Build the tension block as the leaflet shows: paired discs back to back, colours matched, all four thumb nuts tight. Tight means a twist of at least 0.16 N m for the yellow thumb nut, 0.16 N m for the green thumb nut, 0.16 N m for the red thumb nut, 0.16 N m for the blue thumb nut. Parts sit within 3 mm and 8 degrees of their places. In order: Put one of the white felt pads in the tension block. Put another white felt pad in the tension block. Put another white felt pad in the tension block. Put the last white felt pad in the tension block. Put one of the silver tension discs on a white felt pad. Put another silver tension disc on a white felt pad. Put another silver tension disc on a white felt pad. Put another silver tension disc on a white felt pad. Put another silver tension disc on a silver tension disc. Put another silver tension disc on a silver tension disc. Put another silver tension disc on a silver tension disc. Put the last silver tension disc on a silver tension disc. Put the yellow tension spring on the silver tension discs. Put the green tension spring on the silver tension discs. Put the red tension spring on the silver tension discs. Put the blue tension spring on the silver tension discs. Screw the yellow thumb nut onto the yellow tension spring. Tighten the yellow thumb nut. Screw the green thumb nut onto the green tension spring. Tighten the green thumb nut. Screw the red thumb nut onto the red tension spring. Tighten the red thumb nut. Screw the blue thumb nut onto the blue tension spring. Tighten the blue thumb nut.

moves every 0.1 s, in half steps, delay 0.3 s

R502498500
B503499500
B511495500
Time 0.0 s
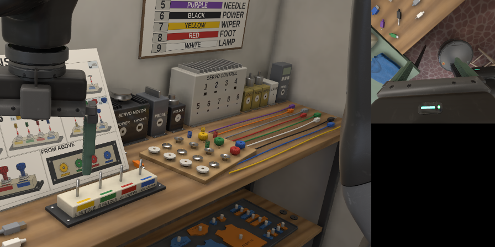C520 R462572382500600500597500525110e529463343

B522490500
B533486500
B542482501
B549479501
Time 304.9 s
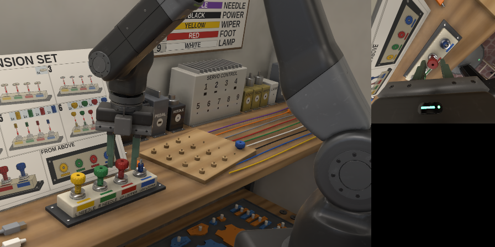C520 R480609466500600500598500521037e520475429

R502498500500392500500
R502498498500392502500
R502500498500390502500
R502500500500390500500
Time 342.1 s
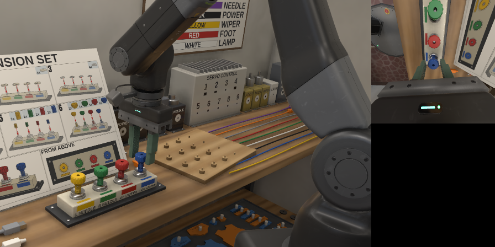C520 R489609476500600500409500541037e524474435

R502500500500392502500
R502498500500398502500
R502498498500436500500
R502498498500478500500
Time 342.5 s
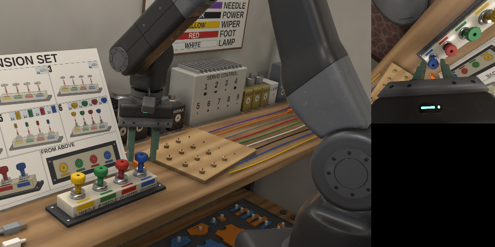C520 R489609476500600500408500460037e524474435

hold
R502498500500500500476
hold
hold
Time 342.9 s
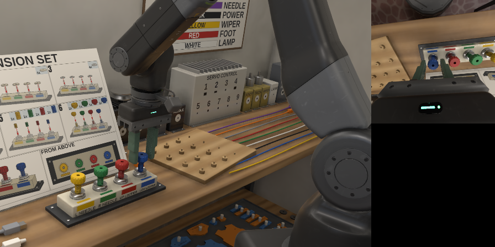C520 R489609476500600500431500428037e524474435

hold
hold
hold
hold
hold
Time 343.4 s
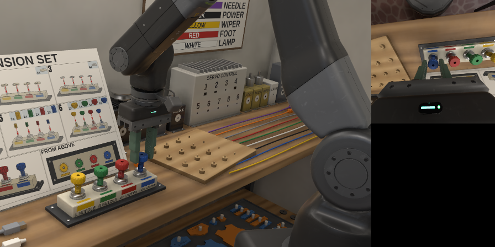C520 R489608476500600500431500428026e524474435

R502500498500548500500
R502500498500594500500
R502500498500608500500
R502500498500608500500
R502500498500610500500
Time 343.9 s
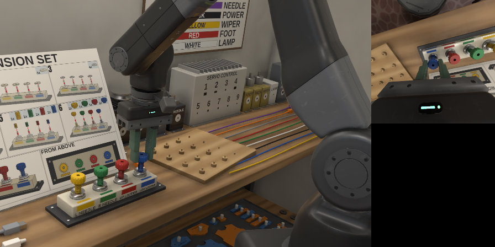C520 R489608476500600500410500456026e524474435

R502500498500610500500
R504500499500610500500
R504500499500610500500
R504500499500610500500
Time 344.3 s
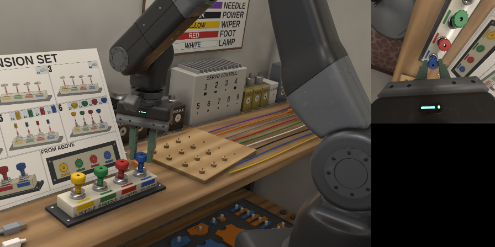C520 R489609476500600500407500537026e524474435

R504500499500610500500
R504500499500610498500
R504500499500608498500
R504500499500608500500
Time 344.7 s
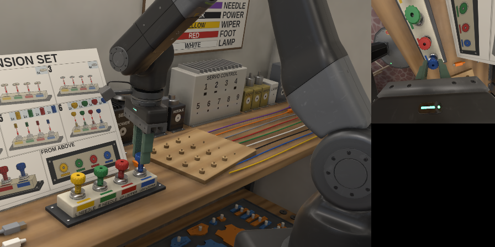C520 R489609476500600500466500594026e524474435

R504500499500610500500
R504500499500610500500
R504500499500610500500
R505500497500610500500
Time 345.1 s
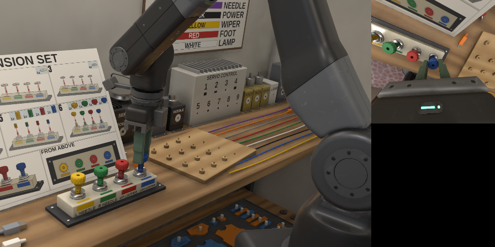C520 R489609476500600500547500588026e524474435

R505500497500610500500
R505500497500610500500
R503500496500608500500
R503500496498608500500
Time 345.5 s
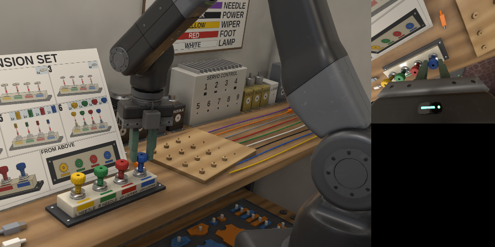C520 R489609477500600500597500524026e524474435

R503500496498610500500
R503500496500610500500
R502500498500610500500
R502500498500610500500
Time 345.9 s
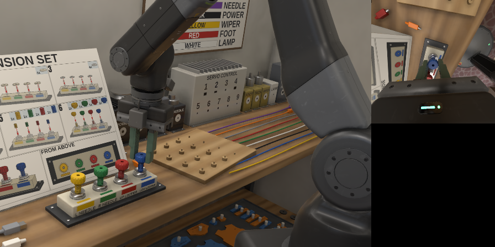C520 R489609477500600500583500444026e524474435

R502500498500610500500
R502500498500610500500
R502500498500602500500
R502500498500562500500
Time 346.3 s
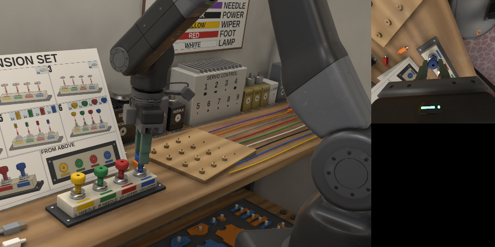C520 R489609476500600500503500400026e524474435

R502500498500520500511
hold
hold
R502500498500500500500
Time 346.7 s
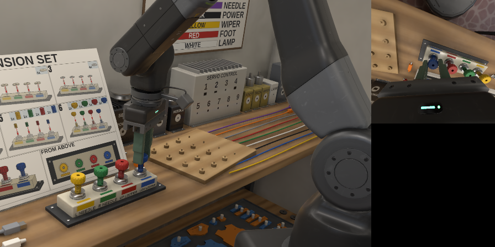C520 R489609476500600500466500406026e524474435

R502498500500494500500
R502498500500454500500
R502498500500412500500
R502498498500394500500
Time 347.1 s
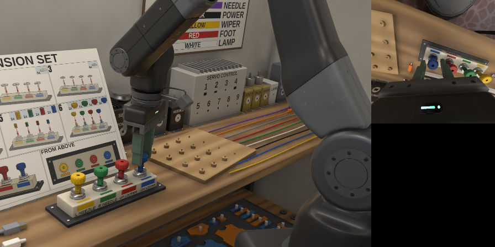C520 R489609476500600500467500405037e524475435

R500498498500390500500
R500500498500390500500
R502500500500390500500
R504498501498390500500
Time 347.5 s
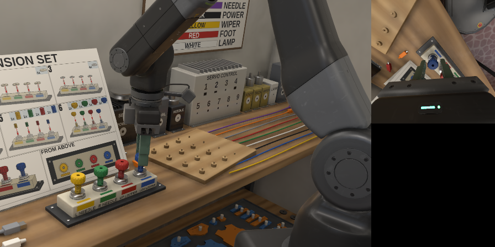C520 R489609476500600500550500413037e524474435

R502498500498392500500
R502498498500392502500
R502498498500390502500
R502498500500390500500
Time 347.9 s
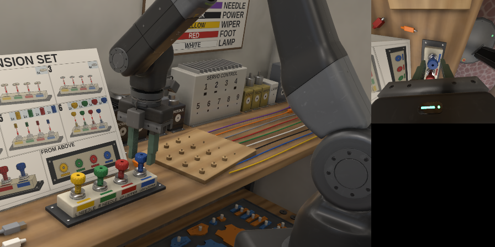C520 R489609476500600500595500468037e524475436

R502500500500390500500
R502500498500390500500
R502498498500392500500
R502498498500392500500
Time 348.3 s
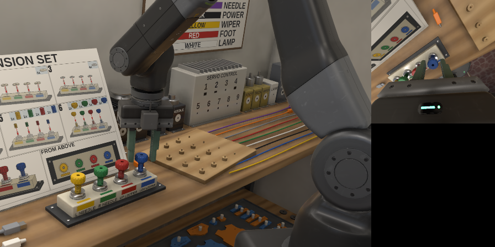C520 R489609476500600500587500550037e524475436

R502498500500390500500
R502498500500390500500
R502500498500390500500
R502500498500390502500
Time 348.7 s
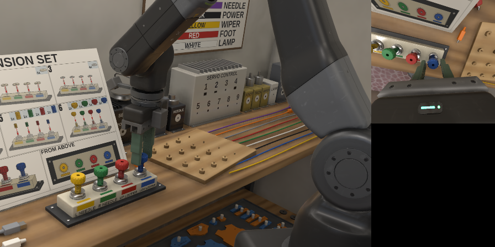C520 R489609476500600500521500598037e524475435

R502498500500392502500
R502498500500392500500
R502498498500390500500
R502498498500390500500
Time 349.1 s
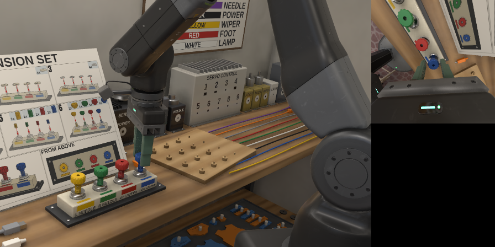C520 R489609476500600500442500581037e524475436

R502498500500390500500
R502500500500390502500
R502500498500392502500
R502498498500392500500
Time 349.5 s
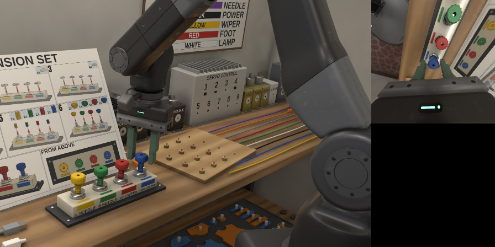C520 R489609476501600500401501511037e524475436

R502498498500398500500
R502498500500436502500
R502498500500478502500
hold
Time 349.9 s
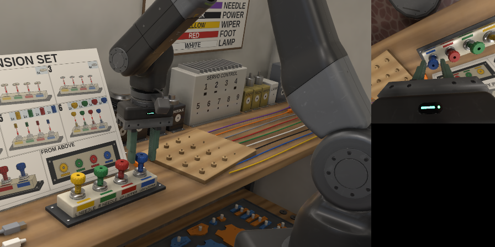C520 R489609476500600500428500431037e524475435

R502498498500500500476
hold
hold
hold
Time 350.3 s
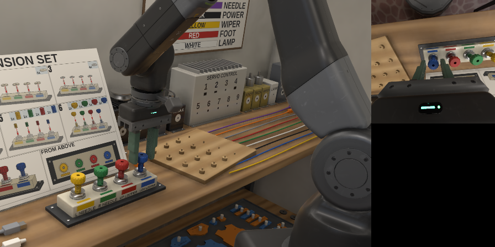C520 R489609476500600500431500428036e524475436

hold
hold
R502500500500544500500
R502500500500588500500
R502500500500602500500
